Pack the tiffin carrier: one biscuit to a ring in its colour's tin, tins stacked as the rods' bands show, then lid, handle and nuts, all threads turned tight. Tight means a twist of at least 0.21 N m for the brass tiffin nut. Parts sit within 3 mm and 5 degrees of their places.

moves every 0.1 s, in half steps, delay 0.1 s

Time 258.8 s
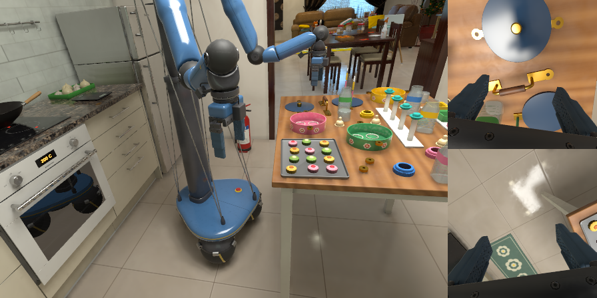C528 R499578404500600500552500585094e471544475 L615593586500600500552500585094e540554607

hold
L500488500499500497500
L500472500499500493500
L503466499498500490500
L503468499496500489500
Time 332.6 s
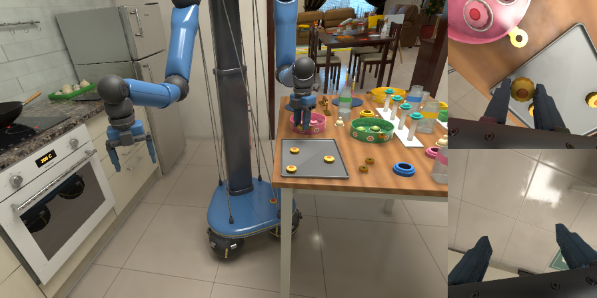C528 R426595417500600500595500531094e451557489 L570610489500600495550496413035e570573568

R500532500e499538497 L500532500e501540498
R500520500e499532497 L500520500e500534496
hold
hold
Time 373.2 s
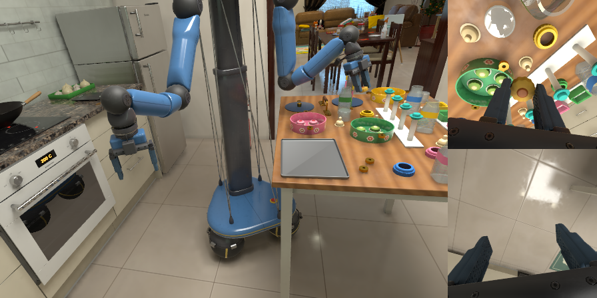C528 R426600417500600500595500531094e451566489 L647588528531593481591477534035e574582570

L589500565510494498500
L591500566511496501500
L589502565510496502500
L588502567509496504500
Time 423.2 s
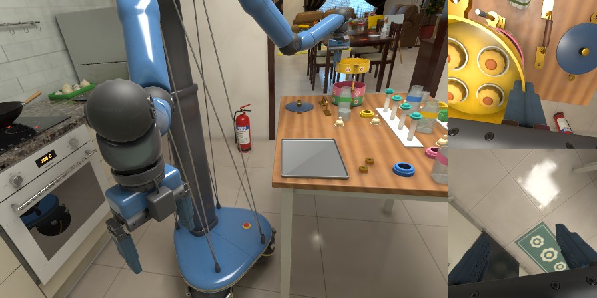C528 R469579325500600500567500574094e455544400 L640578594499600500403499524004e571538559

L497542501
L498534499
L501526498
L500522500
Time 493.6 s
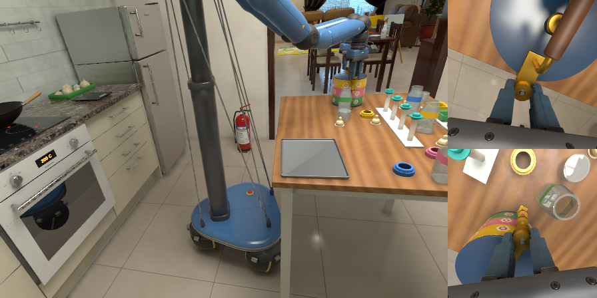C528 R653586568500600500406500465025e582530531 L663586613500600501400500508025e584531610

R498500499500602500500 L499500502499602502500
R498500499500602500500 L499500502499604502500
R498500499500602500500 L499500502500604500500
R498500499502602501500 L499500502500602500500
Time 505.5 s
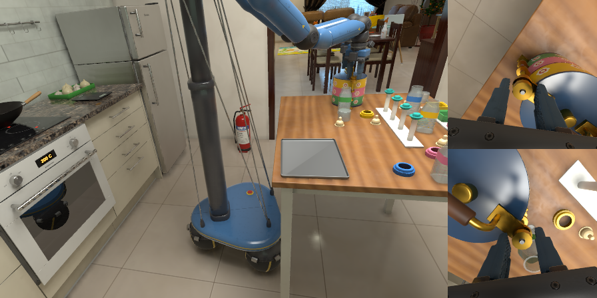C528 R653587568500600500563501422038e582529531 L663586613500600500523500403038e584531610

hold
hold
hold
R501480498 L499482502
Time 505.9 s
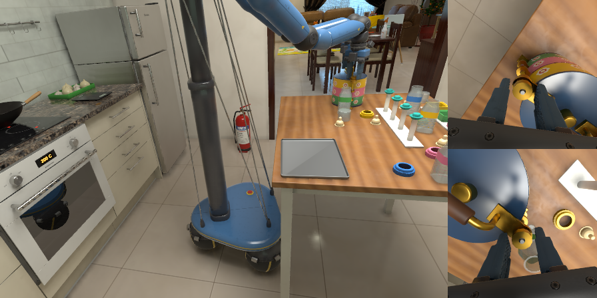C528 R652587568500600501562500422038e581530531 L663586613500600500523500403038e584531610

R503462497 L498462504
R504446486500502500500 L494446513500496500500
R504438471499506502533 L489440528500494500533
R510450445499512502500 L480450553500490500500
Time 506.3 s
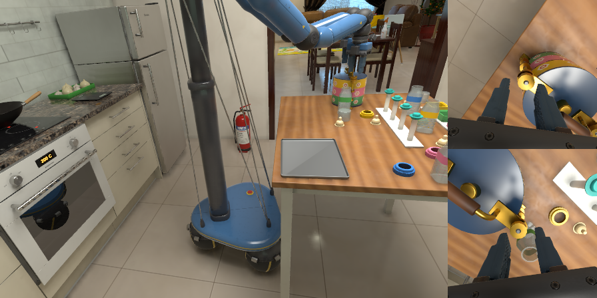C528 R653577566500600501561500421038e582530531 L663577615500600500525500403038e584531611

R515468419500516500500 L472468575500484500500
R516486408500518500500 L469486587499482502500
R517496411499516502500 L470494585499482502500
R512500431497512501500 L477500564500486500500
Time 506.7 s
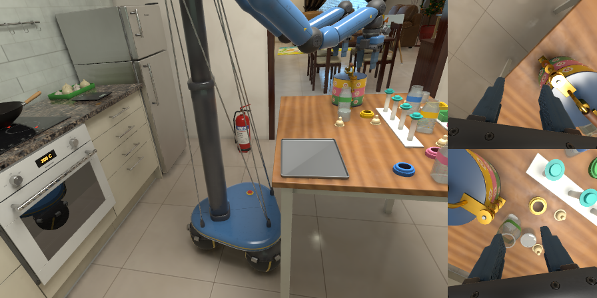C528 R656571548500600501551501414060e583532523 L657571632500600500536500407059e581533618

R508500453498510499500 L484500543502490501500
R504500478 L492500523
hold
hold
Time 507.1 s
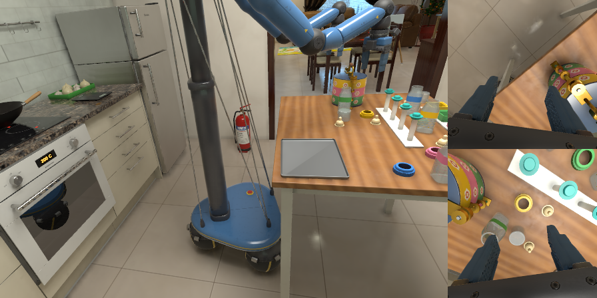C528 R658571539500600500546500411071e584533518 L654571640499600500542500409071e579534623

hold
hold
hold
hold
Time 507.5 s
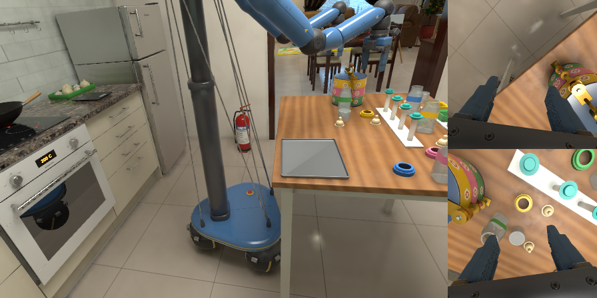C528 R658571540500600500546500411071e584533518 L654571640499600500542501409071e579534623

hold
hold
hold
hold
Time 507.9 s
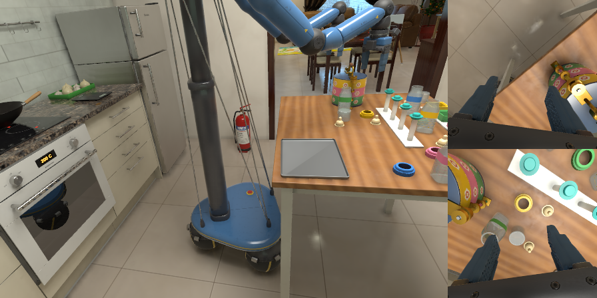C528 R658571540500600500546500411071e584533518 L654571640499600500542501409071e579534623

done
